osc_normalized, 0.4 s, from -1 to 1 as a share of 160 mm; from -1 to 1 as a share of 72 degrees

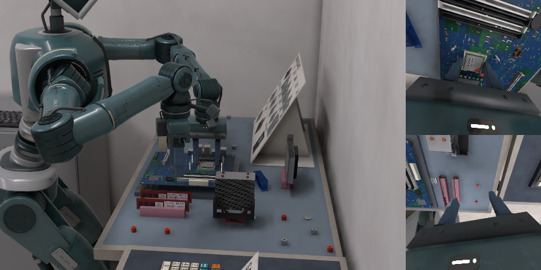R 292 -402 168, 0 0 -100, -1 -100 0, 69. L 423 -101 53, 0 0 -100, -96 28 0, 48. Base. Camera 101 -1721 708, 18 93 -33, 98 -19 0

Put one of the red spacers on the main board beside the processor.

[-0.110, -0.060, -0.495, 0.001, 0.001, -0.008, 0.51, 0.035, 0.308, 0.248, 0.000, 0.000, 0.000, 0.13, 0.000, 0.000, 0.000]
